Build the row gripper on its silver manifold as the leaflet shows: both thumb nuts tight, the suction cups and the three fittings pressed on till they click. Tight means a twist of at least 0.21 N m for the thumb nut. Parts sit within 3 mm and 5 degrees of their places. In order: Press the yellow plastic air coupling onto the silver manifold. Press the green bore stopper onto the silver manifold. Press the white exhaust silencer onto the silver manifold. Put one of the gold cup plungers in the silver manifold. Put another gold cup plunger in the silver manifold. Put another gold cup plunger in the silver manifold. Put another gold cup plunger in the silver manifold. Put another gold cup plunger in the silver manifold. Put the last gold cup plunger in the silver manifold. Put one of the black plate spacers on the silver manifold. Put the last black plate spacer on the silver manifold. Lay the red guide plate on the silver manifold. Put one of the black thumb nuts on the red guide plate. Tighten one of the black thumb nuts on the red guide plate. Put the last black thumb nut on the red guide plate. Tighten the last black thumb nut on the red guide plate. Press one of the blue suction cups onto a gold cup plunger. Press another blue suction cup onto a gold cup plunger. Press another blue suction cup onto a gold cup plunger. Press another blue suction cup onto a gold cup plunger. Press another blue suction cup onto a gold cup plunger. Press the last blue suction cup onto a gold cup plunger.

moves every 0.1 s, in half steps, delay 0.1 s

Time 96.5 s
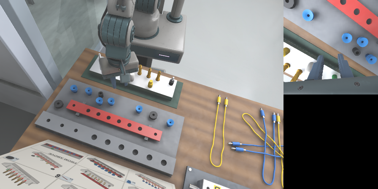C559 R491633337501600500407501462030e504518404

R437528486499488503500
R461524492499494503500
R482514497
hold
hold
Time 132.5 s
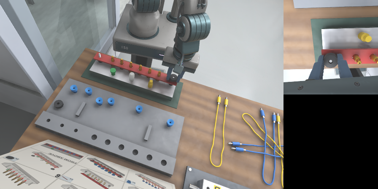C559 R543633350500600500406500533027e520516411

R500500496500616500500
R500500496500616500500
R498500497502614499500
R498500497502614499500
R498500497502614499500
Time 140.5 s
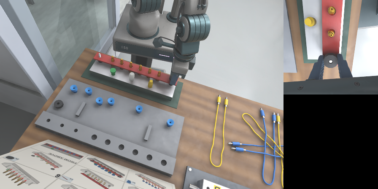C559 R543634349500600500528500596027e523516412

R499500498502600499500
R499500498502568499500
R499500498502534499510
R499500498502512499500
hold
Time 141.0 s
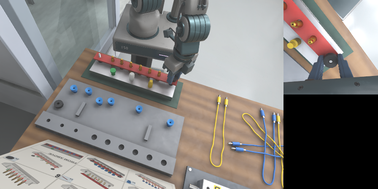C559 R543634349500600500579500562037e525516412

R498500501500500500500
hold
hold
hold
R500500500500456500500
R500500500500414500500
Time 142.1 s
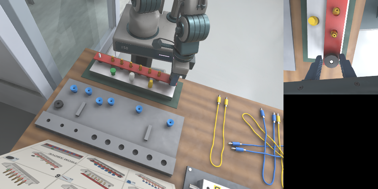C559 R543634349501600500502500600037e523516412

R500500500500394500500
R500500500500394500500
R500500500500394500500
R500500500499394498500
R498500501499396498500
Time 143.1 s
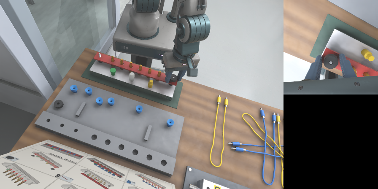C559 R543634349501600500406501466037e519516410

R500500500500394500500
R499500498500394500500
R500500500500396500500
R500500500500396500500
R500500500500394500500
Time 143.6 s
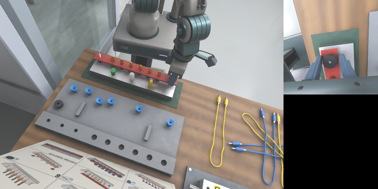C559 R543634349500600500475500403037e517516409

R500500500499394498500
R500500500499400498500
R498500501500432500500
R500500500500466500500
R500500500500488500500
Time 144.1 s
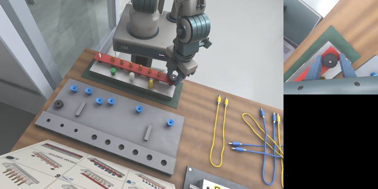C559 R543634349501600500557499418037e514516408

hold
hold
R500500500500502500478
hold
hold
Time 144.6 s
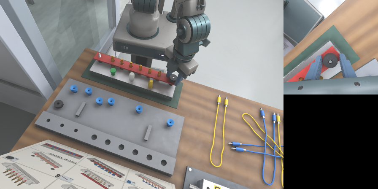C559 R543634349500600500562500421028e514516408

hold
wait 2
R502500499500542500500
R502500499500584500500
R502500499500604500500
R502500499500606500500
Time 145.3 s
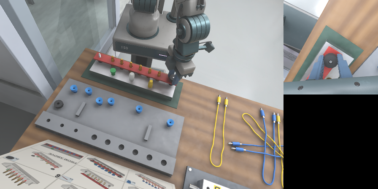C559 R543634349501600500527500404027e515516409

R501500497500606500500
R501500497500606500500
R501500497500606500500
R501500497500606500500
R501500497501606502500
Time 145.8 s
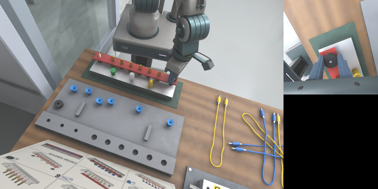C559 R543634350501600500437500423027e517516410

R501500497501606502500
R501500497500606500500
R501500497500606500500
R501500497502606499500
R501500497502608499500
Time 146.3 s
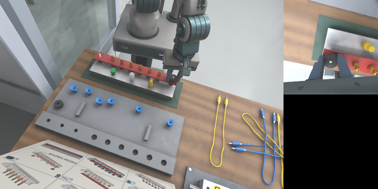C559 R543634350500600500400500507027e520516411

R501500497502608499500
R501500497500606500500
R501500497500606500500
R501500497502604499500
R499500498502592499500
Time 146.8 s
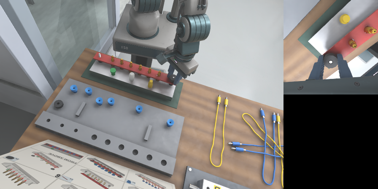C559 R543634349500600500448500586027e522516411

R499500498500576500500
R499500498500560500500
R499500498500546500500
R499500498500534500500
R499500498500524500500
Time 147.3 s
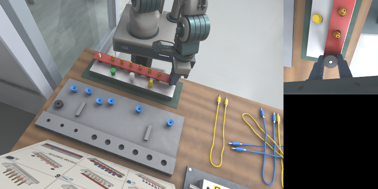C559 R543634349500600500503500600027e523516412

hold
hold
hold
hold
hold
R499500498500518500500
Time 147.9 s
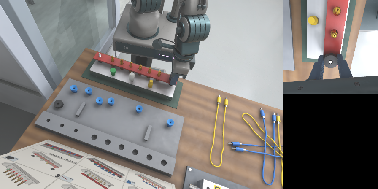C559 R543634349500600500510500599027e523516412

R499500498500532500500
R499500498502536499500
R499500498502530499500
R499500498500518500500
hold
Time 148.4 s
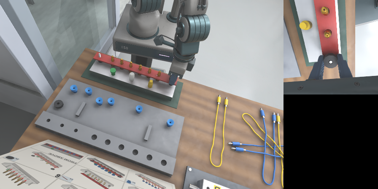C559 R543634349500600500532500595027e524516412

hold
R499500498500502500515
hold
hold
hold
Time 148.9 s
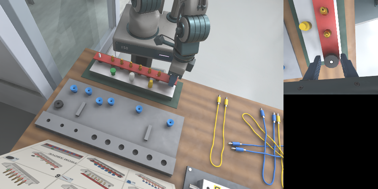C559 R543634349500600500534500594042e524516412

R500496500
R501484502500496500500
R501468502500492500500
R489456497499480498500
R475454493502470499500
R460466491502464499500
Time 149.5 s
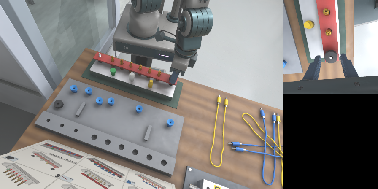C559 R543628349500600499527501596042e522515415

R451482487500464500500
R437496483500464500500
R429506481500462500500
R423512477500462500500
R420512477500462500500
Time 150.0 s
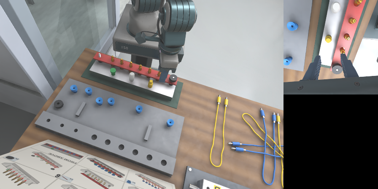C559 R528624345501600500494500600042e518514416

R418512478500462500500
R418514478498462501500
R418514478498462501500
R418514478500462500500
R420512477500462500500
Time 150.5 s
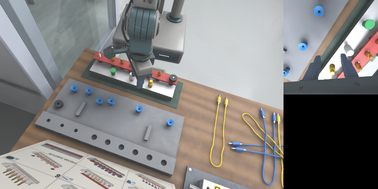C559 R507628339501600500460500592042e514516409

R420512477498462501500
R418512478498462501500
R418514478500462500500
R418514478500462500500
R418514478498462501500
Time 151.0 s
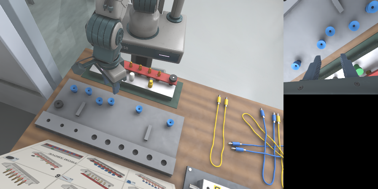C559 R485631333501600500431500573042e507520400

R418512478498462501500
R420512477500462500500
R420514477500464500500
R420514477498464501500
R424512479498462501500
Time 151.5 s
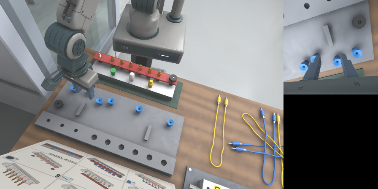C559 R463635327501600500411501545042e496526391

R429512481498462501500
R437514483498466501500
R448516486500470500500
R462518490501476502500
R473520493499484503500
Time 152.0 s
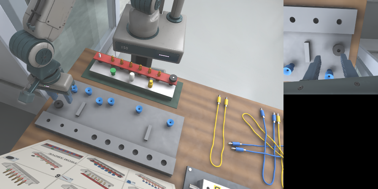C559 R445638322501600500401501514042e484533386

R485514495
hold
hold
hold
R499510503
R498520501
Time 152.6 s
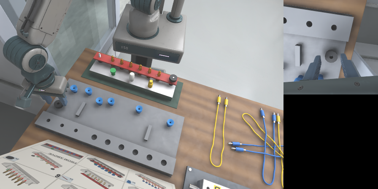C559 R442641321500600500400500507042e482535384

R498524501
R500520500
R501512502
R500504500
hold
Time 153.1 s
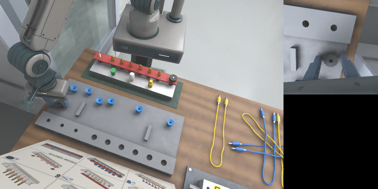C559 R442646321500600500400500507042e481537382

R500500500500500500473
R500500500
hold
hold
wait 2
R501484502500496500500
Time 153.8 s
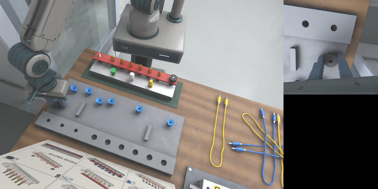C559 R441646321500600500400500507028e481537382

R503468505500490500500
R509454516500480500500
R516452528499470498500
R522458538499464498500
R527470547500464500500
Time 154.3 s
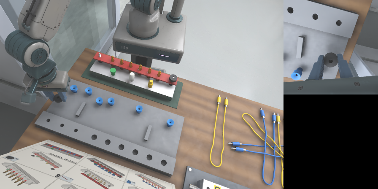C559 R443638324500600499400500493028e483532388

R532478553502464499500
R536482560502462499500
R538484566500462500500
R539484568500464500500
R541484569500464500500
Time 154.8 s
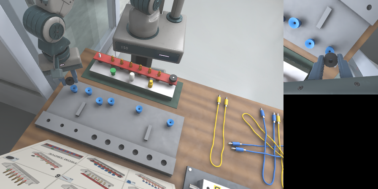C559 R452632339500600500408500460028e489522402

R541486569502462499500
R539486568502462499500
R539486568500464500500
R537486564500464500500
R536488560500464500500
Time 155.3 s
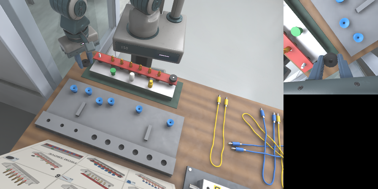C559 R462628357500600500427500431028e498515417

R530494549502466499500
R524498542502468499500
R519504533500476500500
R515510526500486500500
R508508514
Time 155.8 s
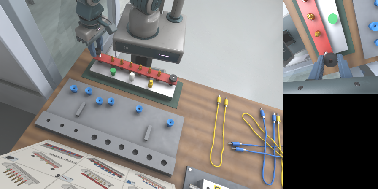C559 R470627370500600500450500413028e507512428

hold
R500500500
hold
R500500500500498500500
R500504500
R500510500
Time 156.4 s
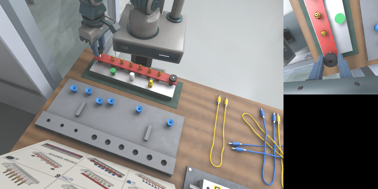C559 R471628372500600500453500412028e508512429

R498512501
R498512501
R500510500
R500510500
R500512500
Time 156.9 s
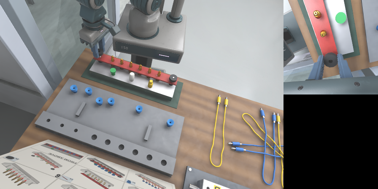C559 R471630372500600500453500412028e506513427

R500510500
hold
hold
R500502500500544500500
R500502500500588500500
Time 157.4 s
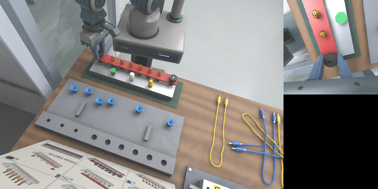C559 R471632372500600500453500412028e505513426

R500502500500608500500
R500502500500610500500
R500502500500610500500
R500502500500610500500
R500502500500612500500
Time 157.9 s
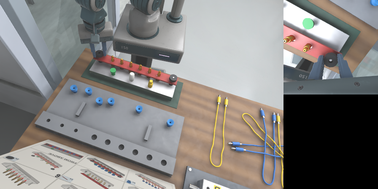C559 R471632372500600500402500482028e506513426

R500502500500612500500
R498502501500610500500
R498502501500610500500
R498502501500612500500
R498502501500612500500
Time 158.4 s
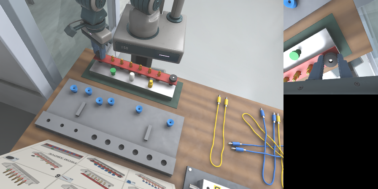C559 R471632372500600499432500573028e506513426

R498502501500610500500
R498502501500610500500
R498502501500610500500
R498502501500612500500
R498502501500612500500
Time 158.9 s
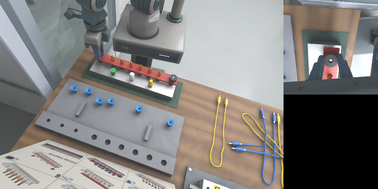C559 R471632372499600500524501597028e506513426

R498502501500610500500
R498502501500610500500
R498502501500612500500
R498502501500612500500
R498502501500604500500
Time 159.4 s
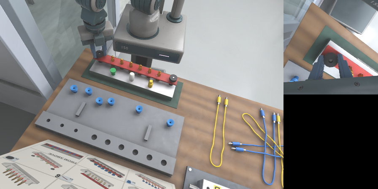C559 R471632371499600500595501531028e506513425

R499502503500572500500
R499502503500536500510
R499502503500514500509
hold
hold
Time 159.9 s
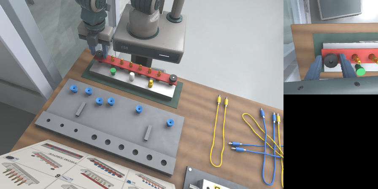C559 R471633372499600500597501477037e506513425

hold
hold
R500500500500454500500
R500500500500406500500
R500500500500386500500
R500500500500386500500
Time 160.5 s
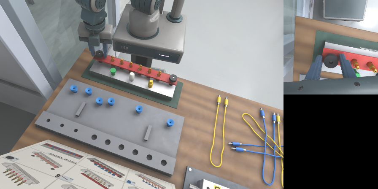C559 R471633372499600500600501510037e506513425

R500500500500386500500
R500500500500386500500
R500500500500386500500
R500500500500386500500
R500500500502386499500
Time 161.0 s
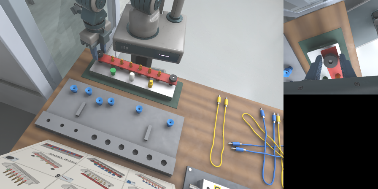C559 R471633372499600500541501591037e506513425

R500500500502386499500
R499500498500386500500
R500500500500386500500
R500500500500386500500
R500500500500386500500
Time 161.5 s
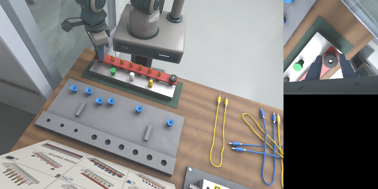C559 R471633372499600500442500581037e506513425

R500500500500386500500
R500500500500386500500
R500500500500386500500
R500500500500386500500
R500500500500386500500
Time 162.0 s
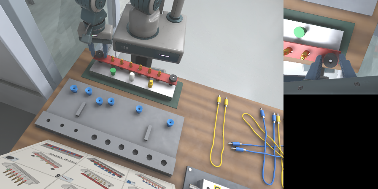C559 R471633372500600500400500491037e506513425

R500500500500386500500
R500500500500386500500
R500498500500386500500
R500498500500386500500
R500500500500386500500
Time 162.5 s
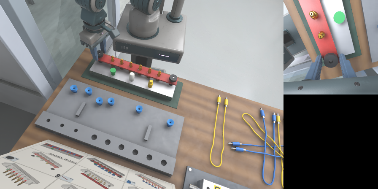C559 R471633372500600500458500409037e506513425

R500500500500386500500
R498500501500392500500
R498500501500426500500
R500500500500464500500
hold
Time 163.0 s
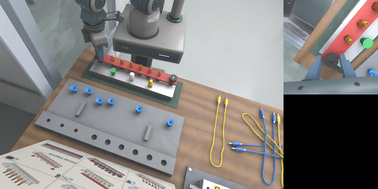C559 R471632372500600500548500412037e505513426

hold
hold
R500500500500500500478
hold
hold
